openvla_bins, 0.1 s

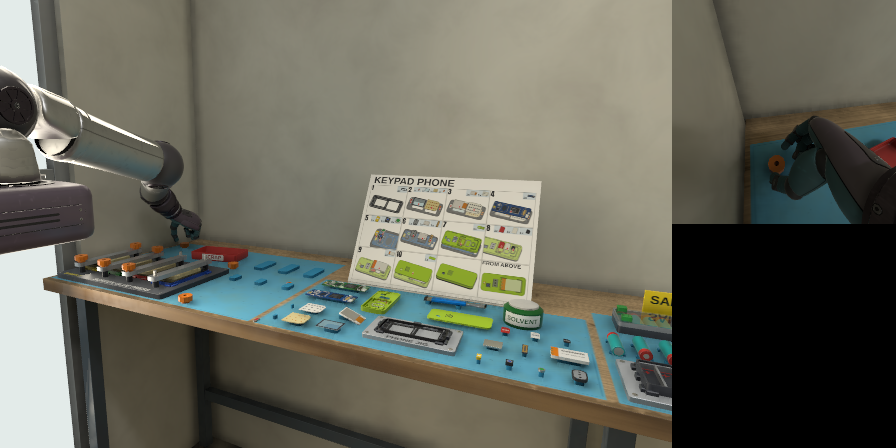R -500 44 1421, -31 76 57, 82 -8 56, 24, tips 14 20 124, 15 73 125, 6 43 74, -10 40 66, -22 39 60. Base. Camera 1130, 2 -99 -17

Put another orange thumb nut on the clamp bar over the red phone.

129 130 129 128 128 128 63 128 128 128 128 128 128 128 128 128 128 128 128 128 128 128 128 128 128
